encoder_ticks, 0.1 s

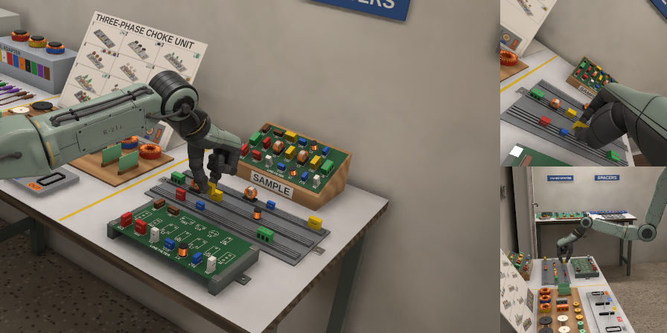R joints -11 9 94 9 -64 -14, 629 152 83, 5 2 -100, 92 40 6, 0, tips 20 43 148, 22 69 150, 8 53 77, -13 50 69. Torso joints 747. Base. Camera 213 -753 628, 44 78 -45, 89 -43 12
1927,2147,3122,2151,1322,1887,0,20,43,148,22,69,150,8,53,77,-13,50,69,747,0,0,2048

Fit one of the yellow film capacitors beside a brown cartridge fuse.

1964,2079,3200,2170,1300,1857,1,22,60,142,25,51,143,8,54,76,-13,50,68,747,0,0,2048
